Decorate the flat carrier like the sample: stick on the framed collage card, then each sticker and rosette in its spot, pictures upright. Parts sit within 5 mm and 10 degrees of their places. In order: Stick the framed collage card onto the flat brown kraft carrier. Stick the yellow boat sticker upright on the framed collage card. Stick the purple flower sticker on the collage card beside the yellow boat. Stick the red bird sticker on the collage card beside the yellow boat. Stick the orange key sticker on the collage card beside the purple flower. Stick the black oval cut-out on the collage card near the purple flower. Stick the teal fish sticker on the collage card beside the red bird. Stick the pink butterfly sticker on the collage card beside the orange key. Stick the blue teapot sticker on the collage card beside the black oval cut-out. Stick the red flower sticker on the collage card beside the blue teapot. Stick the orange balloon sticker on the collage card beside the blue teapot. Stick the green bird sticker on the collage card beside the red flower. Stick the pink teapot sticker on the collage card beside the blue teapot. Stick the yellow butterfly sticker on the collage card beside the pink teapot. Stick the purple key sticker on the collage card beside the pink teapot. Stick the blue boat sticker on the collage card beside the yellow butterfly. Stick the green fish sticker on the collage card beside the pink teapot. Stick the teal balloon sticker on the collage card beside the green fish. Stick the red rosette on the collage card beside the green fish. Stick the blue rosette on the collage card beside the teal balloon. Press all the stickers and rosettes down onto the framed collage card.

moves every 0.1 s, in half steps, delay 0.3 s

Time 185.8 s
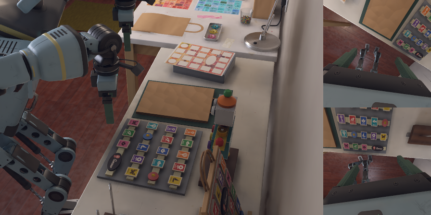C539 R459683469500600500504500400110e394631427 L465678555500600500504500400110e446637629

hold
B498498494
B494494479
B489490463
B485487454
B486488457
B491491470
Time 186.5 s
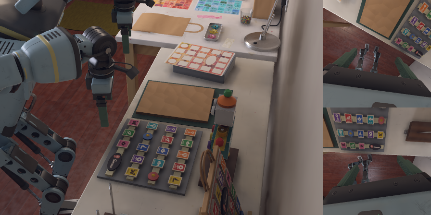C539 R454683463500600500500500400110e389631425 L463678550500600500500500400110e447637626

hold
hold
hold
hold
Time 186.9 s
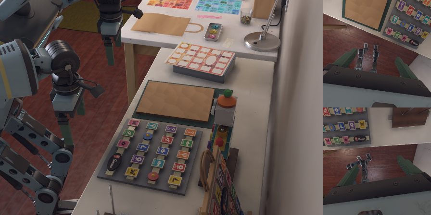C539 R436683447501600500489500401110e367631417 L455677532501600500488500401110e449637609

hold
hold
hold
hold
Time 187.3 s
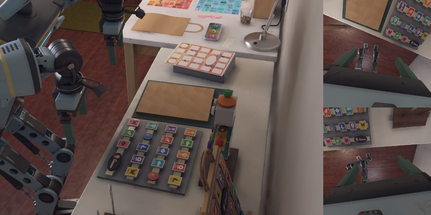C539 R438683449500600500490500401110e367631417 L456677534500600500489500401110e449637610

hold
L500502500497496503500
L500506500493492506500
L502510501487488510500
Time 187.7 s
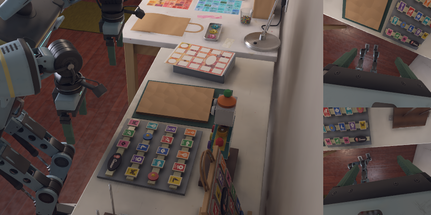C539 R438683448500600500490500401110e367631417 L456678534500600500489500401110e449637609

L504512502484482513500
L504514502480478518500
L504514502476474520500
L506514502474468526500
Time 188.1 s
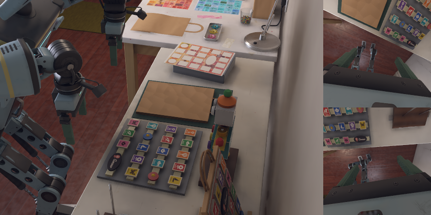C539 R438683448500600500490500401110e367631417 L457679534495600493496493400110e450639612

L508514506472462532500e508538558
L510514506470456535500e505544567
L513510510470452540500
L517508516469448543500
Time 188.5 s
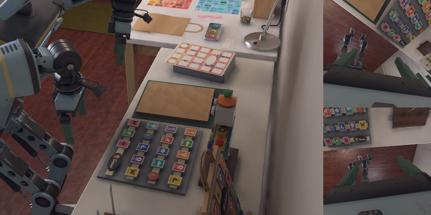C539 R438683448500600500490500401110e367631417 L458682534482594472521476405110e453646622

L522506520469444548500
L528504527470440552500
L536502534470438557500
L541502543470436561500
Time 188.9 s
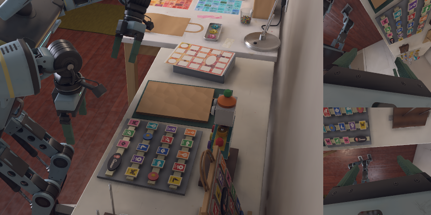C539 R438683448500600500490500401110e367631417 L461684537472577442562469428110e453658638

L546504552469436563500
L550506562469436563500
L554512574470434566500
L554514583470436566500e427540576
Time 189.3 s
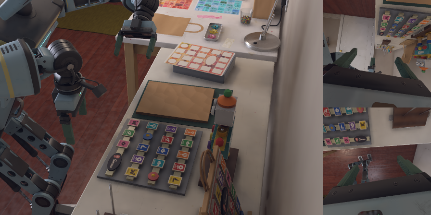C539 R438683448500600500490500401110e367631417 L469684545479548415596493472110e446671657

L553518591471438564500e420534573
L550524599472438562500e418520566
L545528605473438560500e413506563
L539530609472440556500e415498553
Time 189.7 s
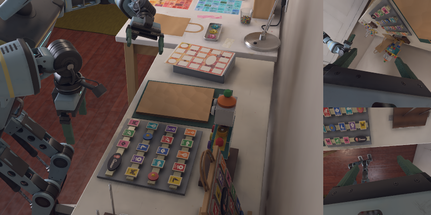C539 R438683448500600500490500401110e367631417 L481687562508522403590541516110e432681675

L533530613472442551500e415492547
L523534611474444548500
L517532611476446542500
L508528605478452536500
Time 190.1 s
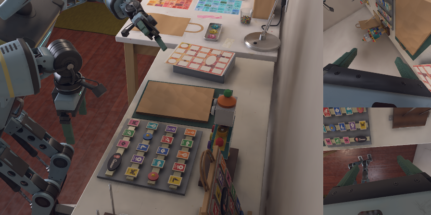C539 R438683448500600500490500401110e367631417 L490693586544513411549579536110e413683688

L503528601478454532500
L499526591480458526500
L494524582484462524500
L492518572486466518500
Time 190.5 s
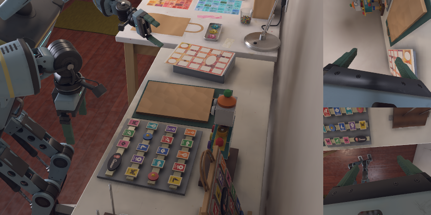C539 R438683448500600500490500401110e367631417 L493699607569515429512594532110e396678695

L491514563489470515500
L492510551491476511500
L493508538494482510500
L494506526495488507500
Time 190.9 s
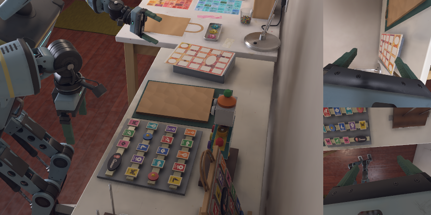C539 R438683448500600500490500401110e367631417 L492705627585521451485597517110e386672697

L496504514
L500500504500498500500
L500500500
hold
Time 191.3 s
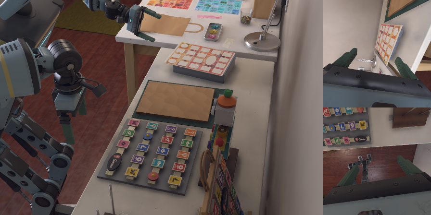C539 R438683448500600500490500401110e367631417 L490706635589525461477597510110e381668698

L500500500
L502502501500500500475
L505512498499500497500
L511526494497500492471
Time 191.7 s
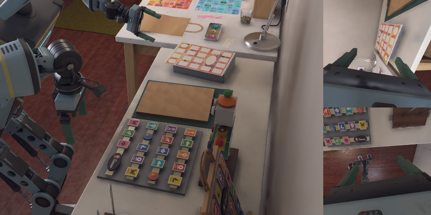C539 R438683448500600500490500401110e367631417 L490706635589525461477597510110e381668698

L518544492494500489500
L524556490493500486475
L526562485494500484500
L527562483494502484484
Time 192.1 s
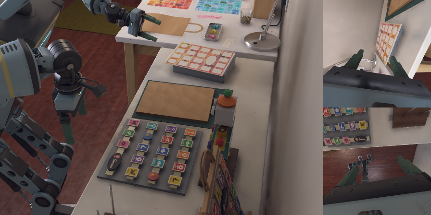C539 R438683448500600500490500401110e367631417 L492710634590521461481598508075e383671698

L531548483495502487500
L536528482497500492500
L538516481
L540506482
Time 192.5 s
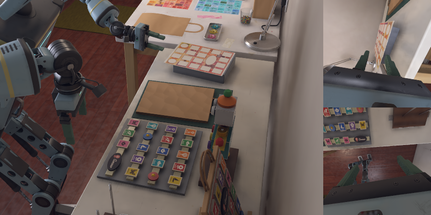C539 R438683448500600500490500401110e367631417 L498724631591508459492600503045e393680696

L532502485500500500500
L521502491
L510500498
hold
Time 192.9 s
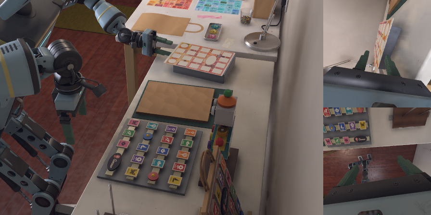C539 R438683448500600500490500401110e367631417 L506726628591506460495600502045e402687692

hold
L500500500500500500460
L500500500500500500460
L500500500500500500464
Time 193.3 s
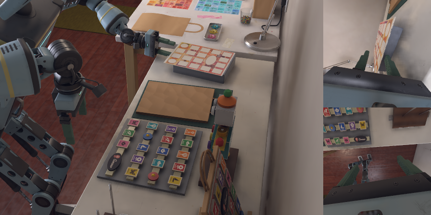C539 R438683448500600500490500401110e367631417 L508726626591506459495600502045e404688691

hold
hold
hold
hold
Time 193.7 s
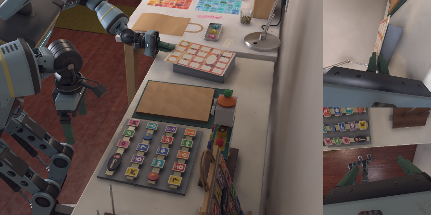C539 R438683448500600500490500401110e367631417 L509727626591506459495600502007e404688691

hold
L501494498
L498486495
L493478480500498500500
L486474462500496500500
L474476433501494503500
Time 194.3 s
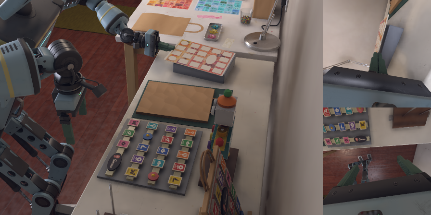C539 R438683448500600500490500401110e367631417 L508726626591506459495600502000e404688691

L464482414502494505500
L461486406502494505500
L461488401501492503500
L462488400501492503500e565532453
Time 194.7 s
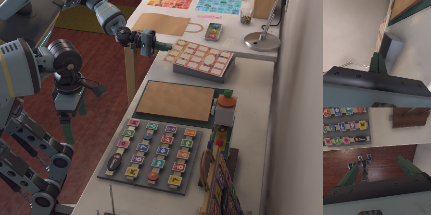C539 R438683448500600500490500401110e367631417 L504720615592507463493600502000e405688691

L460488399501492503500e571534443
L459486401501492503500e574540431
L461488401500492504500e573544418
L461488401500492504500e572546404
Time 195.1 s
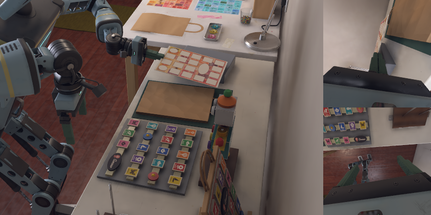C539 R438683448500600500490500401110e367631417 L496718593594511468490599503000e417694684

L461488401500492504500e566544393
L463498411503494503500e553542394
L470508427501494503500e534538408
L481528453e513534438
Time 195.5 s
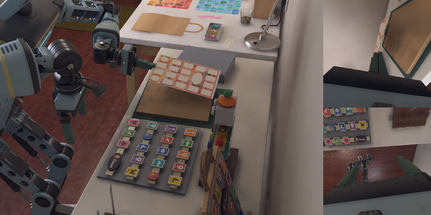C539 R438684448500600500490500401110e367631417 L487716571596514474486599503000e433703666

L491538475500498500500e498526469
L497538492e494518489
L499526497
L500514500
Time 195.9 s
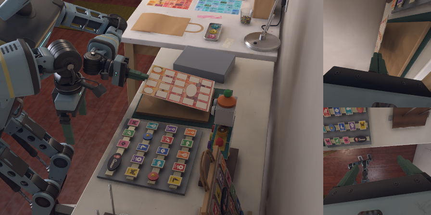C539 R438683448500600500490500401110e367631417 L481719557596517478484599504000e441711647

hold
hold
L497502503
L494504504
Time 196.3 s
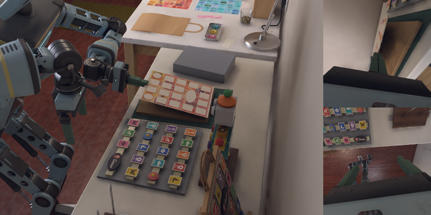C539 R438683448500600500490500401110e367631417 L481724557596517478484599504000e440714645

L495508502499500497500
L497508501
L499508502
L499508502500500500540
L500504500500500500540
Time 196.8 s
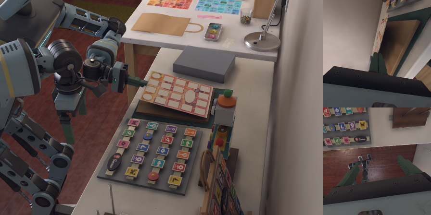C539 R438683448500600500490500401110e367631417 L480725557596516478484599503000e440715646

L500500500500500500540
hold
L500500500
hold
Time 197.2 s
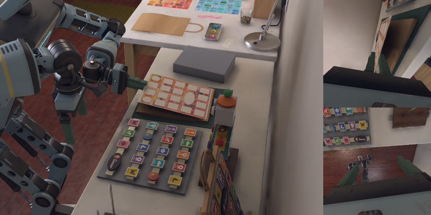C539 R438683448500600500490500401110e367631417 L480726558596516478485599503020e439716646

hold
L503502499501500507500
L503504499505500515500
L505506498505500524500
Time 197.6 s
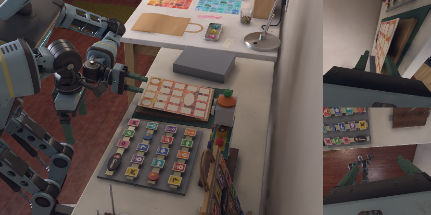C539 R438683448500600500490500401110e367631417 L480726558596516478485599503046e439716646

L507508499507500531500
L507510499510500534500
L504508500510500534500e516476492
L504506500508500534500e516474492
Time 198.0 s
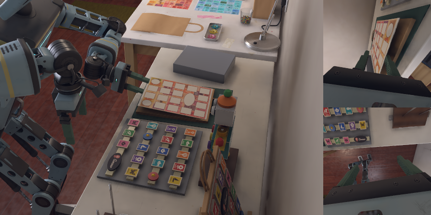C539 R438683448500600500490500401110e367631417 L481727557593529479471596506046e440714646

L504508500508500534500
L504508500508500534500
L503506499508500534500
L503506499510500534500
